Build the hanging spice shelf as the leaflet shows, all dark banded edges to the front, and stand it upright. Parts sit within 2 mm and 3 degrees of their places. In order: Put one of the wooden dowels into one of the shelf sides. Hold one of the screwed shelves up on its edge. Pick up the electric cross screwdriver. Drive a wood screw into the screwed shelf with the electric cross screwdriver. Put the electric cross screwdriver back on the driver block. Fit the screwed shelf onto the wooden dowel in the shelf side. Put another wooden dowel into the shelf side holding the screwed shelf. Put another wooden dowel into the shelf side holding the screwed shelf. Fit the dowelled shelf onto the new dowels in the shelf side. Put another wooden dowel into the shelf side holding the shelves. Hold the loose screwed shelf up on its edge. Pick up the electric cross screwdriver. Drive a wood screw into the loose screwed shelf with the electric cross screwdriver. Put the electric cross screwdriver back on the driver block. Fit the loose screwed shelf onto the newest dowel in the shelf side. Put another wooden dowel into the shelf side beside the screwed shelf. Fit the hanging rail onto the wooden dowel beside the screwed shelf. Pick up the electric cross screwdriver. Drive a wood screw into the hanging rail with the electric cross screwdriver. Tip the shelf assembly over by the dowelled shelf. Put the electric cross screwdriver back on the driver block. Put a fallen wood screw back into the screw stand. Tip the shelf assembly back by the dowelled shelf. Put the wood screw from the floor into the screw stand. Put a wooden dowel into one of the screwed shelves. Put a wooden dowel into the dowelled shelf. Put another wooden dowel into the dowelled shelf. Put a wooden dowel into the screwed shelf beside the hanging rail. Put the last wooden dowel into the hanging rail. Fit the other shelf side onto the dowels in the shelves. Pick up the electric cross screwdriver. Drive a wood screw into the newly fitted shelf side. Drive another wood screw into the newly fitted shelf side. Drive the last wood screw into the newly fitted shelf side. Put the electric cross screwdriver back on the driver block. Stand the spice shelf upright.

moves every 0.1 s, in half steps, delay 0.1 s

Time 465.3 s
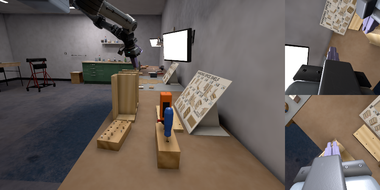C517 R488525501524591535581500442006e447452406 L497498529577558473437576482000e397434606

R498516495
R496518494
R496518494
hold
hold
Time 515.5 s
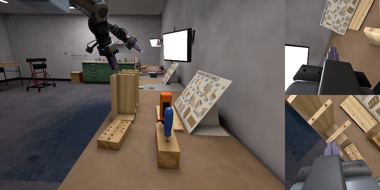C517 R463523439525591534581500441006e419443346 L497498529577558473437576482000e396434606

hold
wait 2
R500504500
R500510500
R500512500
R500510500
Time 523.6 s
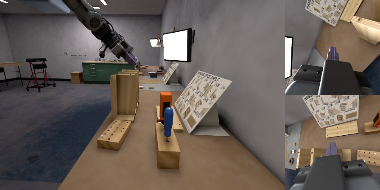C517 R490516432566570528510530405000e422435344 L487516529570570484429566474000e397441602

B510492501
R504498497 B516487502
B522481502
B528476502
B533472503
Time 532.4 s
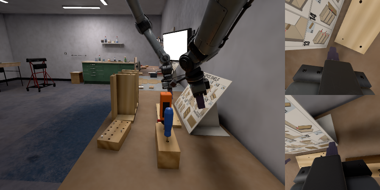C517 R563562397533593514487519403000e536468312 L554584500520596482403517484000e499455523

R444574544496508518500e473544571
R454574538497506516500e475536568
R468572527497504512500e479528559
R480564515497502507500e484518548
R491538505498502504500e492508527
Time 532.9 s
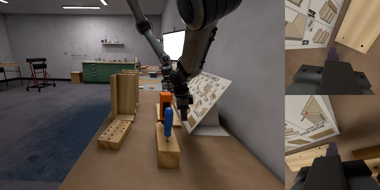C517 R552582406522597509479514403000e530477330 L554584500520596482403517484000e498455523

hold
R501500498 L501502498
R500500500
hold
hold
hold
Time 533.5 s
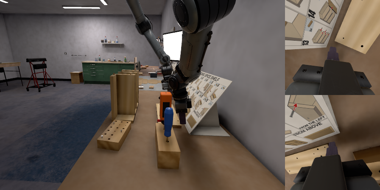C517 R551584406521597509479513403000e529477331 L554584500520596482403517484000e499455523

R500518504 L499518497500498500500
R499534511503500499500 L499536493
R497536512 L497538488
R498530508 L498530490
R500518509 L501520494
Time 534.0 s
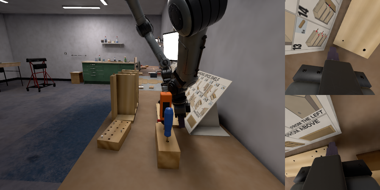C517 R551591409522597510479515403000e528479337 L554591498520596482403517483000e500460517

R501510507 L500510496
R501504507 L501504494
R500502504 L500502496
R500500504 L500500496
R500498504 L500500496
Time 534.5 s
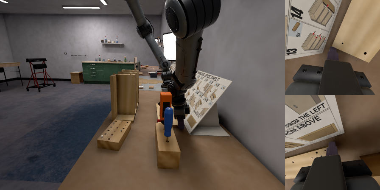C517 R551592410522597510479514403000e527479339 L554593496520596482403517483000e501461515

R500498504 L499500497
R499498506 L500498496
R499492506 L500492496
R497484505 L500484496
R497474505 L497474496
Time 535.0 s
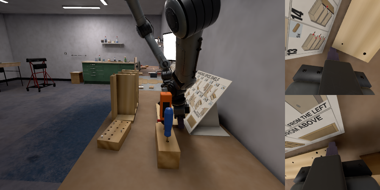C517 R551591410522597509479514403000e527479339 L554591496520596483403517483000e500460517

R496466505e511494481 L495468496
R493458506e511492476 L493460497
R489452504e506494472 L489454495
R482450505e502498472 L485450495
R476452504 L478450496e480460539
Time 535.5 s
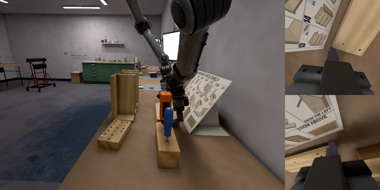C517 R548580410522597509479514403000e529477332 L550580497520597483403517483000e495452526

R469454505 L470454497
R464458505 L466458497
R457464506 L458464496
R450472508 L451470497
R444480507e487506494 L446480497
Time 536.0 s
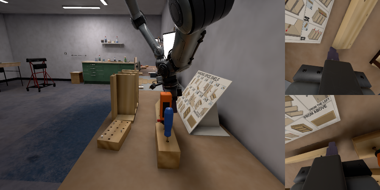C517 R538570411522597509479514403000e525478326 L540570497520597483403517483000e487443535

R445490505e490504498 L446490497
R451496506e491504500 L451496497
R456500504e492506503 L457500498
R466504506e494504504 L469502496
R478504505e496502505 L478504494
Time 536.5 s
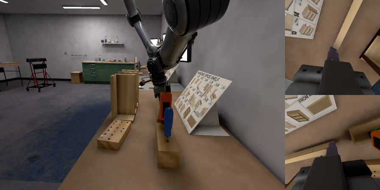C517 R526568411522597509479514403000e523479325 L529568498520596483403517483000e480439538

Re498502504 L489504495
R496502505
hold
hold
R497502501 L498502499
R497500496 L498500504
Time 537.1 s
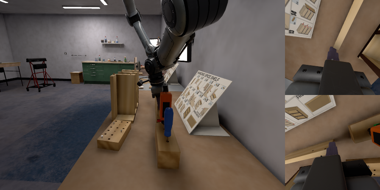C517 R525568411522597510479514403000e523480325 L527568498520596482403517483000e480439538

R499498488 L499494515
R500490480 L501482522
R501462478 L503456508502502501500
R499432479e476500462 L500436487503504504540
R497418483499500502500e456510466 L497452450506506507540
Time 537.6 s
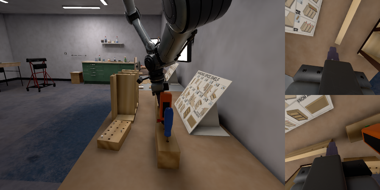C517 R524559407522597510479515403000e521479318 L527559499519597483402516485000e477433541

R498414486 L493482420509508509540
R501414485 L494498404511510510540
R500420487 L492500404511510510533
R500452491 L493500406511510510500e559548464
R501486494 L493502406510510511500
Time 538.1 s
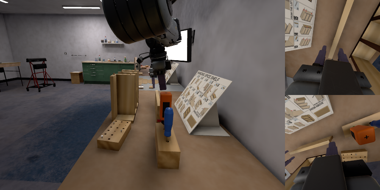C517 R524539404520597510479515403000e496485315 L525557475509599491400508495045e488442535

R505498498 L498502406511510510500
L495502412509510509500
L493512421509510509500
L497520437507508508500
L496514461
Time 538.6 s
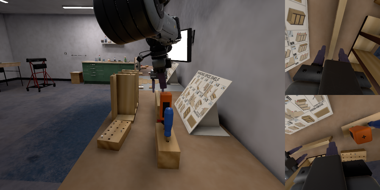C517 R524539403521597510479514403000e496485316 L524559452500600499400501504045e503457519

hold
hold
hold
hold
hold
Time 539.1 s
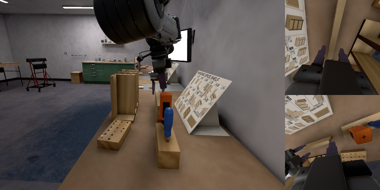C517 R524539403521597510479514403000e496485316 L523560451500600500400500504045e504458517

hold
Le495506497
Le470520497
L500502500e450534494
Le444536492
Le444534487
Le444534483
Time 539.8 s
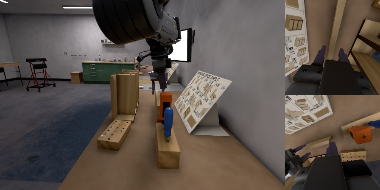C517 R524539403521597510479514403000e496485316 L523560451500600499400500504045e492465516

Le445534481
Le445532476
Le445530472
Le446530468
Le446530464
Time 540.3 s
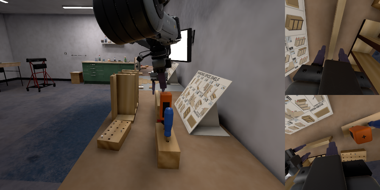C517 R524539403521597510479514403000e496485316 L523560451500600499400500504045e477474509

Le446528459
Le446526455
Le448524451
Le449522449
Le451518448
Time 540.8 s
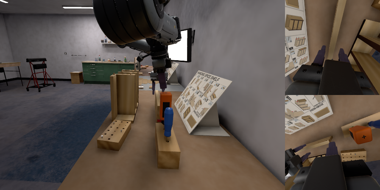C517 R524539403521597510479514403000e496485316 L524560451500600499400500504045e462481497

Le458514454
L500500500
hold
hold
L501528498
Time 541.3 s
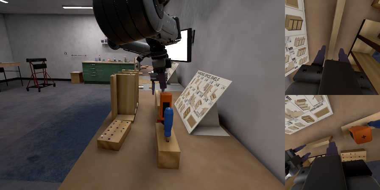C517 R524539403521597510479514403000e496485316 L523560451500600500400500505045e456483491

L501562498
L499586502502500501500
L499592502
L499578502
L500554504
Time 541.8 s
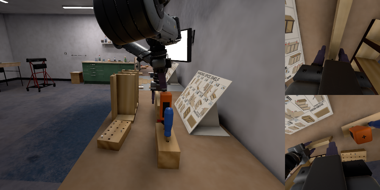C517 R524539403521597510479514403000e496485316 L523579451499600500400499504045e465481497

L499526502
L500508500
hold
L500500500501500498460
L500500500501500498460
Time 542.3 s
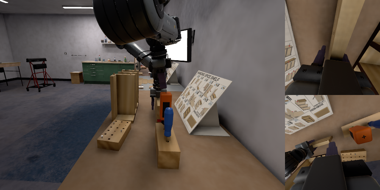C517 R524539403521597510479514403000e496485316 L524584451500600500400500504045e466481497

L500500500500500500460
hold
L500500500500500500460
L498500499500500500472
hold
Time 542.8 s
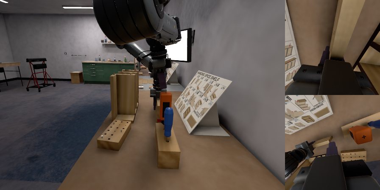C517 R524539403521597510479514403000e496485316 L524584451500600500400500504022e466481497

hold
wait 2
R533490476502496492500 L500470500
R567478452503494484500 L503440499499500497500
R583474440505492480500 L519430498501500485500
R579476444504492482500 L524434500501500474500
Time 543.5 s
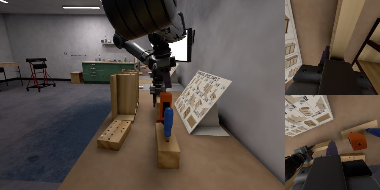C517 R534536397528595512483517403000e508478304 L524576451503600500400503504022e462479501

R581476445504492482500e607410422 L529446500498500466500
R578476446506492483500e601394421 L529456498497500463500
R581474441504492482500e572392428 L533460496498498462500
R578474442504492482500e539404435 L531458495500498462500
R579474444506492483500 L531454495500500462500
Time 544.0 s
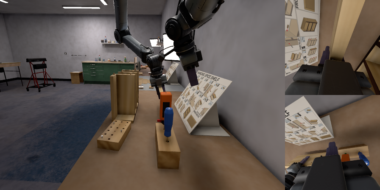C517 R555529381543588518494523403000e530452284 L532563450534594499406534503022e464470515

R579474444506492483500 L537448491501500461500
R579474444505492480500 L540442486501498461500
R579474444505492480500 L541438479501498461500
R577474443505492480500 L544432472499498460500
R579472444505492480500 L548428469499498460500
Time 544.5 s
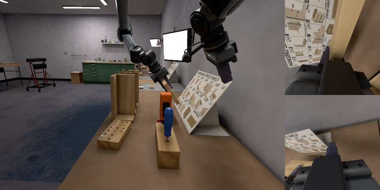C517 R577522365556579526506528404000e526437272 L542548446565576499424565502022e466471513

R579472444504492482500e488458474 L548424467500498462500
R572474450503494484500 L550420464500498462500
R544484468503496488500 L551416462501498461500
R514496489 L547414460501498461500
L546414458498500462500
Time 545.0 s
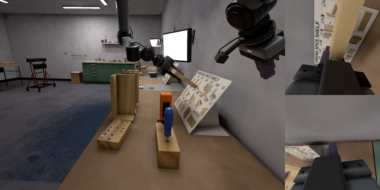C517 R593516353565569532515529406000e523430267 L555527436588548500452588501022e468478503

L548414459498500462500e506522454
L545414459500498462500e500524449
L544416459500498462500e497522446
L545414459498500462500e502520448
L540420461499500464500
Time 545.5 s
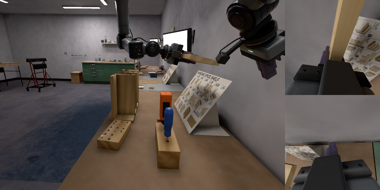C517 R593516353565569532515529406000e523430267 L568503425599514501486599500022e469484489

L524450476501500478500
hold
hold
hold
hold
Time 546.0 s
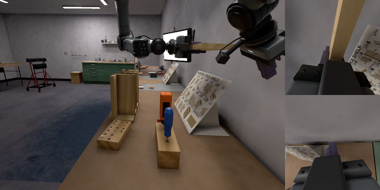C517 R593516354565569532515529406000e523430267 L572495421600501501499600500022e471485486

L500498500 B496502500
B489506499
B481510498
B474514498
B468517498
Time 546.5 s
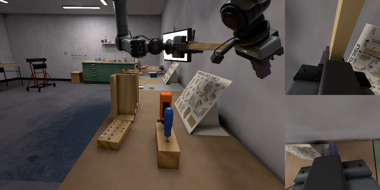C517 R587516355565569532515529406000e514430270 L566494423600501500499600500022e464485489

B461520497
B455524497
B451526496
L499498502501500498500 B447528496
B443530496
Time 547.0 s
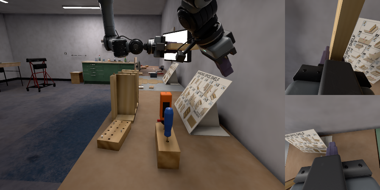C517 R561516363565569531514529405000e486430279 L541494431600501499499600500022e438485498

B441532495
B440532495
B439532495
B440532496
B441531496
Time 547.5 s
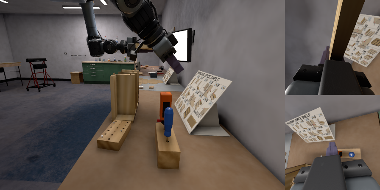C517 R525516374566569530512529405000e448430291 L506494442600500497500600500022e404485512

B443530496
B446528496
B451526496
B456524496
B461521497
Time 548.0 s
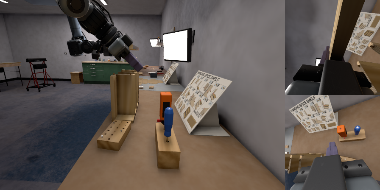C517 R493516384566569529511529405000e416430303 L475494453600500496500600500022e376485524

B467517498
B475513498
B482510498
B489506499
hold
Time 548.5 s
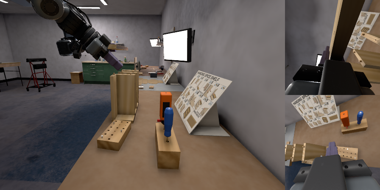C517 R477516390566569528510529405000e402430308 L459494458600500495500600500022e363485529

hold
hold
hold
hold
hold
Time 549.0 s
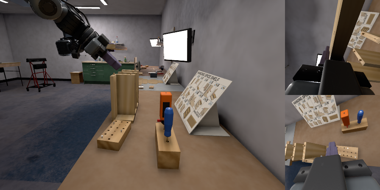C517 R477516390566569528510529405000e402430308 L459494458600500495500600500022e363485529

R486492535493492501500 L528526502
R470482568483484503500 L555554506
R468478582480482504500 L566562511
R466480581480480504500 L561564507
R464480581480480504500e556520542 L557564507
